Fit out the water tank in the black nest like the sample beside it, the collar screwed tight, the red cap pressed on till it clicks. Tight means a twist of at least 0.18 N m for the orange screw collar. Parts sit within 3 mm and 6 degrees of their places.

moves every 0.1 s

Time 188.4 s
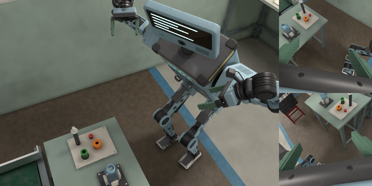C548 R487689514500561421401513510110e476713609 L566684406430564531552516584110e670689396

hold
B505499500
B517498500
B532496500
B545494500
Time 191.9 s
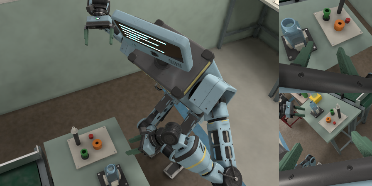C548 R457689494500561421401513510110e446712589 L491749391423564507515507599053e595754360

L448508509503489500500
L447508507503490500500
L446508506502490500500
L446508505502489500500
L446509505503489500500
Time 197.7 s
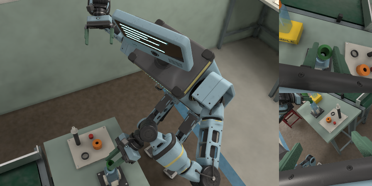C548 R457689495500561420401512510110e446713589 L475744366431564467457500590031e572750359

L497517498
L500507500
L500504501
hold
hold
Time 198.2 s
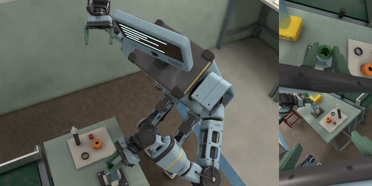C548 R457689494500561420401513510110e446713589 L475748366431565467457500590031e573752359

L499500500500500500500
hold
hold
L500500500
L500500500500500500513
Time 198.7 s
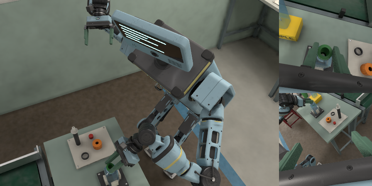C548 R457689494500561420401513510110e446713589 L474748366431565467457500590031e573752359

hold
hold
hold
hold
L502491501
L503481503
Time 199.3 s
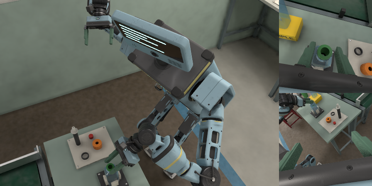C548 R457689494500561421401513510110e446713589 L475747366431565467457500590044e573751359

L495477513500503500500
L483479526500507500500
L473486534500510500500
L467495538500511500500
L465500540500512500500
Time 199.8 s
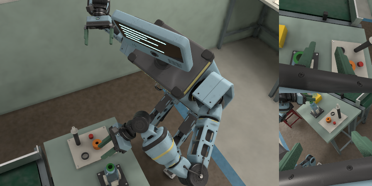C548 R457689494500561421401513510110e446712589 L466738377428565475467500594044e558747361

L464500540500511500500
L465500539500510500500
L465500539500510500500
L465500539500510500500
L465500539500509500500
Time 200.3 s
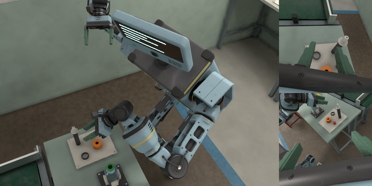C548 R457689494500561421401513510110e446712589 L445738401425565491488500599044e539745371

L471500533500507500500
L478499525500505500500
L488500514
L496500505500501501500
hold
